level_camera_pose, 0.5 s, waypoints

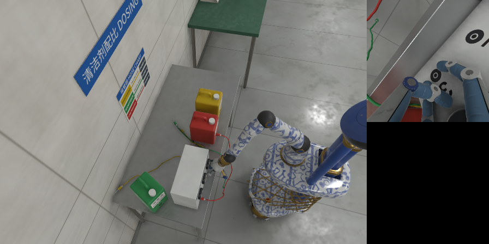R 60 1700 659, -43 90 2, -90 -43 7, 38, tips 0 29 102, 23 13 147, -23 12 144. Base. Camera 2559, -6 85 53, 100 8 0
R515925415457590502410457507038t500500500i500500500m500500500 B500500500

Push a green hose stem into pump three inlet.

R514925415457590502410457506040i500500501m503511505
